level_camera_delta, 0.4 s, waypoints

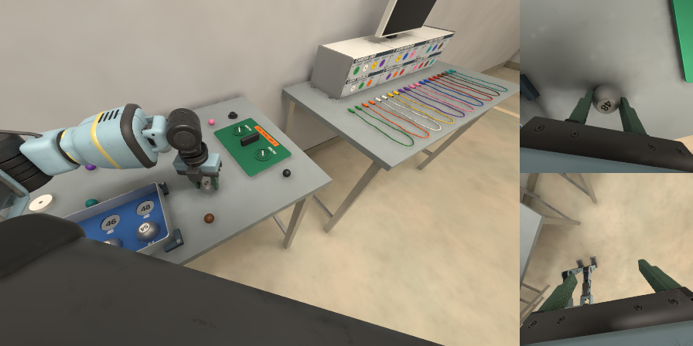R 461 137 105, 0 100 0, 97 0 -25, 110. L -164 443 310, 0 100 0, 100 0 -8, 47. Base. Camera 1287, 0 78 63, 100 0 0

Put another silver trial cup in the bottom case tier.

R500500500 L468434487500500500490 B500500500
